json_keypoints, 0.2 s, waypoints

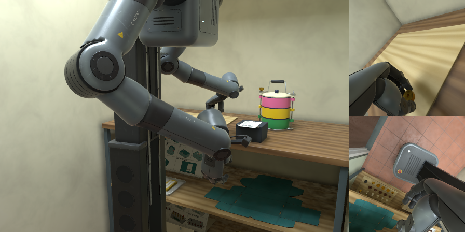R 189 -5 886, 14 92 -36, -29 -31 -91, 35, tips 17 21 124, 26 72 125, 6 73 124, -15 73 121. L 13 600 904, 0 -1 -100, 86 -51 1, 17, tips 16 -28 124, 25 -63 125, 6 -60 125, -13 -40 61. Base. Camera 355 -884 1244, -35 91 -21, 93 36 -1
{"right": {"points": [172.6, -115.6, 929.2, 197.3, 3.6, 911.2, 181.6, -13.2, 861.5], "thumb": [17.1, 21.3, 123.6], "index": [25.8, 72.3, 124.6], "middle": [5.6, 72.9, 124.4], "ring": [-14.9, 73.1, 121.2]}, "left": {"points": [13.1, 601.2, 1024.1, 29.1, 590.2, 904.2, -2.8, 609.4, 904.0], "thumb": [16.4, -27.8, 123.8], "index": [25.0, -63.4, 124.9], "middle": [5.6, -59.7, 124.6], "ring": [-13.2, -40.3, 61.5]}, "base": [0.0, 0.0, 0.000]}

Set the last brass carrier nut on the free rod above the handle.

{"right": {"points": [173.0, -116.9, 929.1, 197.7, 2.3, 911.2, 182.0, -14.4, 861.6], "thumb": [17.1, 21.0, 123.6], "index": [25.8, 72.5, 124.6], "middle": [5.6, 72.9, 124.3], "ring": [-15.3, 73.0, 121.2]}, "left": {"points": [27.0, 605.0, 1070.2, 36.2, 597.0, 950.3, 17.9, 610.4, 950.1], "thumb": [18.1, -40.3, 120.8], "index": [24.0, -56.1, 122.8], "middle": [5.6, -55.4, 122.9], "ring": [-13.2, -40.3, 59.4]}}
